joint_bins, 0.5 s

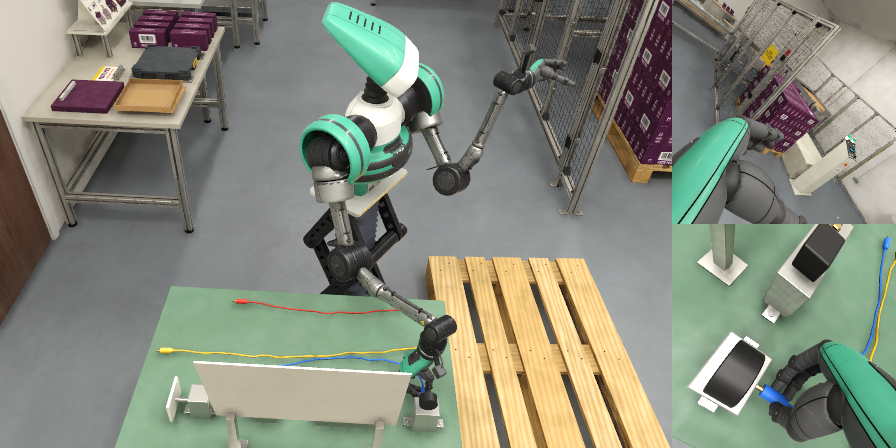R joints 25 17 8 73 1 -107 132, 478 -415 53, 37 19 -91, -75 -52 -41, 8, tips 16 37 123, 24 61 125, 6 59 125, -11 43 56, -22 42 51. L joints 41 -17 14 136 -72 -74 82, 385 456 575, 82 54 -16, 55 -84 -2, 96, tips 15 12 123, 21 -106 124, 4 -106 125, -13 -107 122, -28 -104 102. Torso joints 408. Base. Camera 784 -1265 1380, -44 61 -66, 80 60 3

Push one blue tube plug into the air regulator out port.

132 130 128 120 128 131 126 0 128 128 128 128 128 128 128 128 128 128 128 128 128 128 128 128 128 128 128 128 128 128 255 128 128 128 128 128 128 128 128 128 128 128 128 128 128 128 128 128 128 128
